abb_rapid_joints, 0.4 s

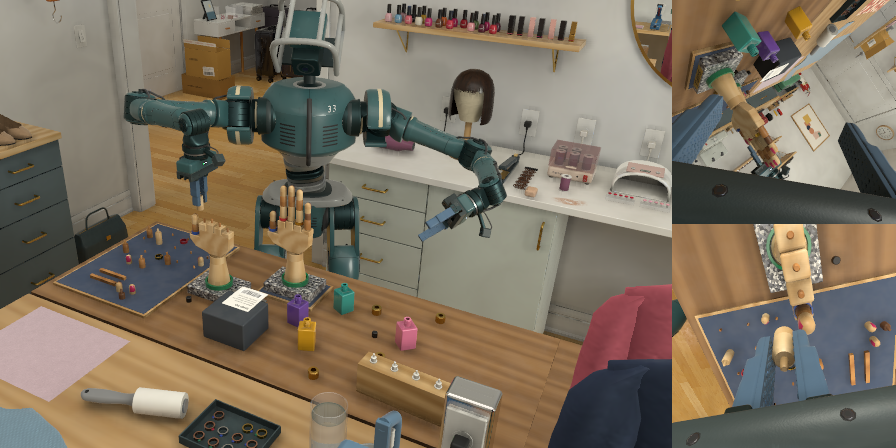R joints 113 55 -101 98 -76 96 -19, 460 -284 250, -1 0 -100, 88 -48 -1, 17. L joints 54 66 -50 80 138 -62 -123, 545 304 212, 37 -85 -38, 72 0 70, 100. Torso joints 436. Base. Camera 2016 -13 960, -89 5 -45, 4 100 3
T_ROB_R: MoveAbsJ [112.5,55.2,-100.6,98.5,-75.9,96.2,-18.5], vmax, fine, tool0;
T_ROB_R: g_MoveTo 16.7;
T_ROB_L: MoveAbsJ [53.5,66.1,-50.1,80.0,138.0,-62.3,-122.6], vmax, fine, tool0;
T_ROB_L: g_MoveTo 99.8;
Set_torso [436.5];
Set_base [0.0,0.0,0.0];

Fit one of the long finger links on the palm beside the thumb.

T_ROB_R: MoveAbsJ [112.1,48.3,-99.5,89.3,-75.7,97.3,-20.2], vmax, fine, tool0;
T_ROB_R: g_MoveTo 0.3;
T_ROB_L: MoveAbsJ [53.5,66.1,-50.0,80.0,138.1,-62.3,-122.6], vmax, fine, tool0;
